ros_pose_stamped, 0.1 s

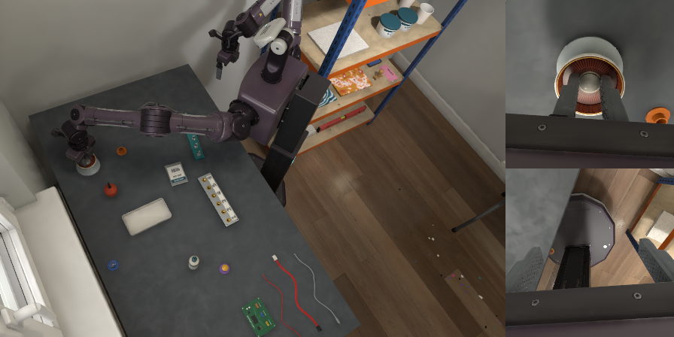R 287 -112 186, 0 0 -100, 0 -100 0, 110. L 536 525 53, 0 0 -100, 11 -99 0, 23. Base. Camera -180 996 1489, 9 -49 -87, -87 -47 18
right_pose: {position: {x: 0.2866, y: -0.1119, z: 0.1856}, orientation: {x: 1.000, y: 0.000, z: -0.002, w: 0.001}}
right_gripper: {position: 0.1100}
left_pose: {position: {x: 0.5362, y: 0.5252, z: 0.0533}, orientation: {x: 0.999, y: 0.053, z: 0.001, w: 0.000}}
left_gripper: {position: 0.0234}
base: {forward: 0.0000, left: 0.0000, turn_left: 0.000}

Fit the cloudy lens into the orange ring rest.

right_pose: {position: {x: 0.2862, y: -0.1113, z: 0.1859}, orientation: {x: 1.000, y: 0.000, z: -0.001, w: 0.001}}
left_pose: {position: {x: 0.5358, y: 0.5241, z: 0.0666}, orientation: {x: 0.999, y: 0.053, z: 0.001, w: 0.000}}
left_gripper: {position: 0.0224}
